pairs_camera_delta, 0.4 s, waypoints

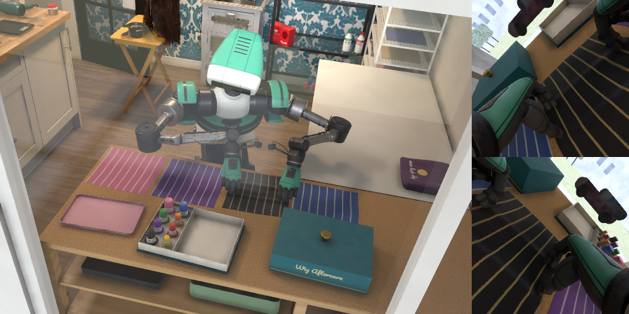R -6 135 1814, -7 82 57, 4 58 -82, 40, tips 10 -5 124, 21 50 123, 4 50 122, -10 40 66, -21 39 60. L 184 162 1800, -7 81 58, 30 -54 78, 41, tips 10 6 124, 21 -50 122, 4 -50 122, -10 -40 66, -22 -39 60. Base. Camera 1993, 7 -80 -59

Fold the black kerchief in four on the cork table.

R: position x=+0 y=+0 z=+0 rotation rx=+0.0 ry=+0.0 rz=+0.0 grip=-8 thumb thumb_x=+2 thumb_y=+12 thumb_z=+0 index index_x=+0 index_y=+0 index_z=+0 middle middle_x=+0 middle_y=+0 middle_z=+0 ring ring_x=+0 ring_y=+0 ring_z=+0 little little_x=+0 little_y=+0 little_z=+0 | L: position x=+0 y=+2 z=+1 rotation rx=-1.0 ry=-0.2 rz=+0.1 grip=-1 thumb thumb_x=+0 thumb_y=+0 thumb_z=+0 index index_x=+0 index_y=-1 index_z=+1 middle middle_x=+0 middle_y=+0 middle_z=+1 ring ring_x=+0 ring_y=+0 ring_z=-2 little little_x=+0 little_y=+0 little_z=+0 | base forward=+0 left=+0 turn_left=+0.0
